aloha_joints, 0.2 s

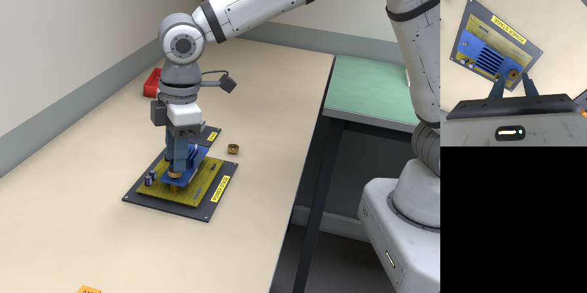R joints -6 27 92 0 62 167, 608 61 88, -1 0 -100, -32 95 1, 38. Torso joints 366. Base. Camera 620 831 540, -10 -87 -48, -99 6 9
[-0.108, 0.463, 1.614, 0.005, 1.077, 2.923, 0.34, 0.366, 0.000, 0.000, 0.000]

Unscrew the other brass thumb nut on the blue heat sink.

[-0.106, 0.469, 1.622, 0.005, 1.062, 2.920, 0.34, 0.366, 0.000, 0.000, 0.000]
